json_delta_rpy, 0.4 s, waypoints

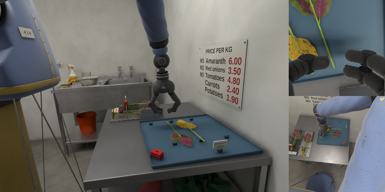R 740 -12 89, 4 3 -100, -98 19 -3, 24, tips 0 -24 159, 15 23 160, -15 22 160. Base. Camera 614 -782 368, 3 97 -23, 100 -4 -6

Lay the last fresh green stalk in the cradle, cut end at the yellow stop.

{"arm": {"position": {"x": 39.0, "y": -44.3, "z": -43.6}, "rotation": {"roll": 0.2, "pitch": -1.6, "yaw": 19.1}, "thumb": {"thumb_x": 0.0, "thumb_y": -0.4, "thumb_z": 0.0}, "index": {"index_x": 0.0, "index_y": 0.1, "index_z": -0.1}, "middle": {"middle_x": 0.0, "middle_y": -0.1, "middle_z": 0.0}}}
